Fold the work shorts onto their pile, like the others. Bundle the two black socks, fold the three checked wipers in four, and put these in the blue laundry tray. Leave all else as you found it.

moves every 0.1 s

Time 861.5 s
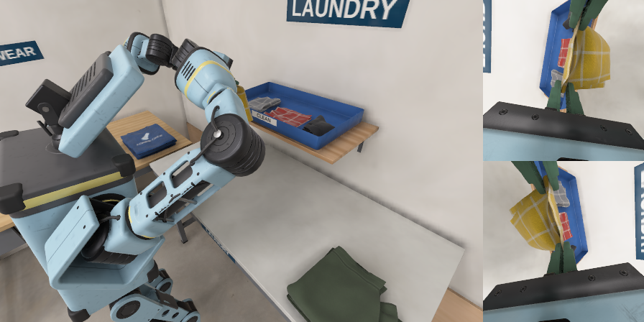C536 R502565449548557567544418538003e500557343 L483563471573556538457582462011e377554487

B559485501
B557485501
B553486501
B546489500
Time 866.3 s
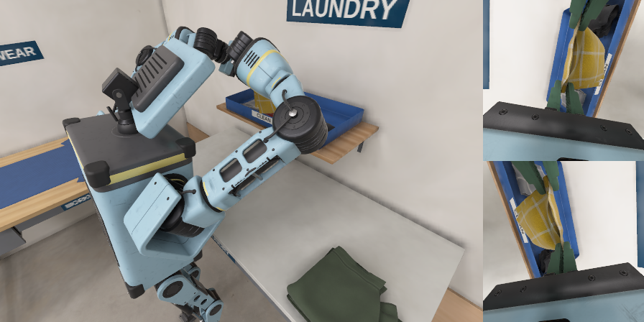C536 R532565464548557567544418538003e534557360 L514563485573556539457582462011e411554503

hold
hold
R511499509501500499500 L511500509501500499500
R522499519502500498500 L522499519502500498500
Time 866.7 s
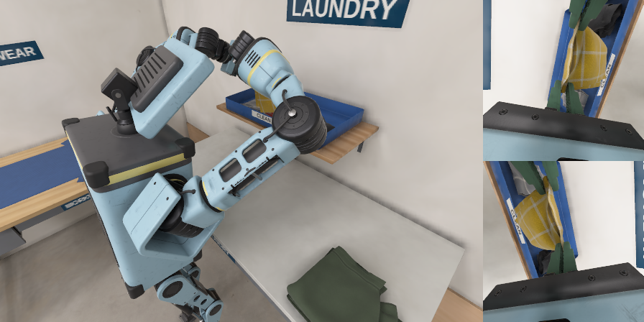C536 R535564466548556568543418537003e534558361 L517563488574555539458583463011e412554503

R528501523502500497500 L527501523502500498500
R527500523503500497500 L527501522502500498500
R525499521503500497500 L526500520502500497500
R524499520503499497500 L525499520502500497500e513504496
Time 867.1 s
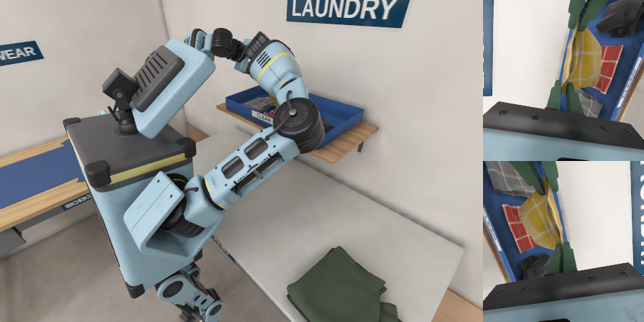C536 R547565476550552569540415535003e534561367 L529563497575551541461585465011e418558502

R525500520503500497500 L525500521502500497500
R526501521503500497500 L526501521503501497500
R527502523503500497500 L527504522503500497500
R528503523504500496500 L528503522503500496500
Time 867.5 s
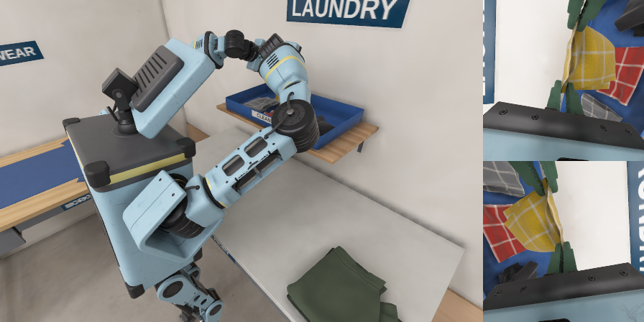C536 R559566485552547571536412531003e534565373 L541564507577547542464588469011e425561500

R528504522504500496500 L528504522503500496500
R527505521504500496500 L527505521504500496500
R526505521504500496500 L525506520504500496500
R524506520504500496500 L524506519503500496500e517509491
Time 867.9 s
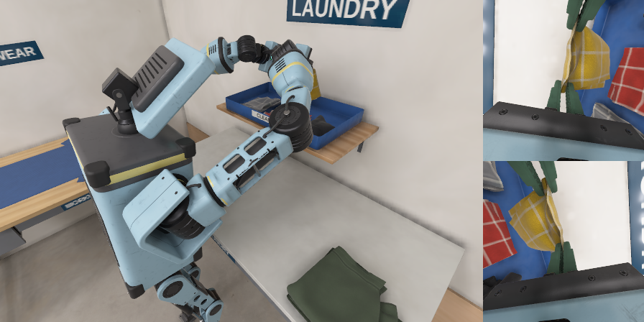C536 R571568494555540573531409527003e533569381 L552567516580540545469591473011e434567497

R521506517503500496500 L521506517503500496500
R518506515503500497500 L518506515503500497500
R515506514503500497500 L516507514503500497500
R515506513503500497500 L515506513502500497500
